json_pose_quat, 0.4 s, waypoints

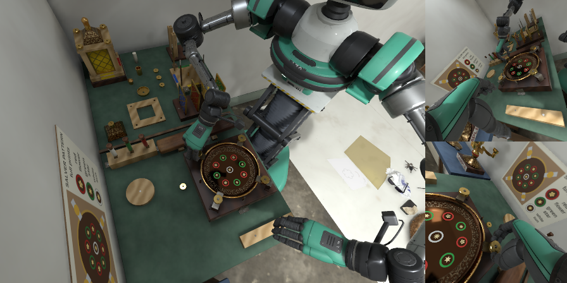R 501 -65 101, -1 -1 -100, 99 15 -1, 20, tips 9 31 123, 24 64 124, 6 68 125, -10 43 56, -22 42 51. L 514 321 208, 5 -17 -98, -24 95 -18, 92, tips 15 7 124, 21 -100 126, 4 -101 125, -12 -101 122, -27 -100 105. Base. Camera 755 188 805, -40 -31 -86, -71 70 8
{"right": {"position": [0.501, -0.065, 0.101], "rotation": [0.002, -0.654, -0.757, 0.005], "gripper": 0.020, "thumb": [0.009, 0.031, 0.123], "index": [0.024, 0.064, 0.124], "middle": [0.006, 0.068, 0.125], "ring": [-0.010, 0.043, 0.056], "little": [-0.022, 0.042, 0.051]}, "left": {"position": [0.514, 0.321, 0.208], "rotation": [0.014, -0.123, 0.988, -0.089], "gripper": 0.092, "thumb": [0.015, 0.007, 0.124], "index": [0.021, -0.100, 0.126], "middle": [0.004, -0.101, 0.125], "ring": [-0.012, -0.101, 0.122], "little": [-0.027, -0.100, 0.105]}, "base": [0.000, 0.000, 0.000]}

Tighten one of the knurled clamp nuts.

{"right": {"position": [0.503, -0.065, 0.102], "rotation": [0.001, -0.657, -0.754, 0.006], "gripper": 0.024, "thumb": [0.008, 0.029, 0.124], "index": [0.024, 0.067, 0.125], "middle": [0.006, 0.070, 0.125], "ring": [-0.011, 0.042, 0.056]}, "left": {"position": [0.515, 0.321, 0.208], "thumb": [0.015, 0.006, 0.124], "ring": [-0.012, -0.101, 0.121]}}
